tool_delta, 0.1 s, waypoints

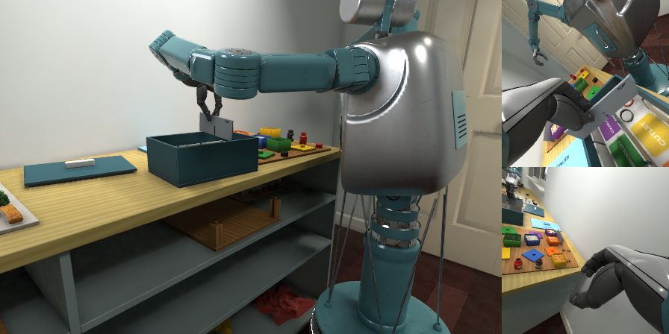R 343 26 1552, -17 95 -28, -98 -15 11, 48, tips 15 15 124, 21 78 126, 4 78 125. L -116 111 950, 7 99 8, -78 10 -61, 0, tips 16 -41 123, 24 -53 126, 7 -53 124. Base. Camera 1068, 1 27 96, 100 -2 0

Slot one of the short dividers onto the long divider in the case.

R500500500500499501501t499500501i500500500m500500500 L498503526501506499500t507456468i492527484m497523484 B500501500
